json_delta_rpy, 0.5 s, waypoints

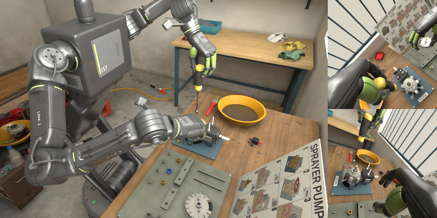R 491 -134 1006, -1 34 -94, 54 79 28, 45, tips 15 16 124, 24 77 125, 6 77 125, -10 41 66, -22 39 59. L 444 74 1125, -4 1 -100, -97 25 4, 23, tips 15 -27 124, 20 -63 126, 4 -66 126, -13 -56 122, -28 -59 109. Base. Camera 645 -598 1476, -37 71 -60, 89 45 -2

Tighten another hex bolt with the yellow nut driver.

{"right": {"position": {"x": 0.9, "y": 0.0, "z": 0.7}, "thumb": {"thumb_x": 0.2, "thumb_y": -0.6, "thumb_z": -0.1}, "index": {"index_x": 0.0, "index_y": 0.7, "index_z": 0.0}, "middle": {"middle_x": 0.0, "middle_y": -0.1, "middle_z": 0.0}, "ring": {"ring_x": 0.0, "ring_y": 0.0, "ring_z": 0.2}, "little": {"little_x": 0.7, "little_y": 0.0, "little_z": -0.5}}, "left": {"position": {"x": 0.0, "y": 0.0, "z": -10.0}, "rotation": {"roll": -0.7, "pitch": 0.0, "yaw": -32.2}, "grip": 0.09, "thumb": {"thumb_x": 0.0, "thumb_y": -27.0, "thumb_z": -9.0}, "index": {"index_x": 0.1, "index_y": 16.9, "index_z": -6.4}, "middle": {"middle_x": 0.5, "middle_y": 12.1, "middle_z": -4.6}, "ring": {"ring_x": 0.0, "ring_y": -0.5, "ring_z": 0.0}, "little": {"little_x": 0.1, "little_y": -0.5, "little_z": 0.0}}, "base": {"forward": 0.1, "left": -0.1, "turn_left": -0.1}}
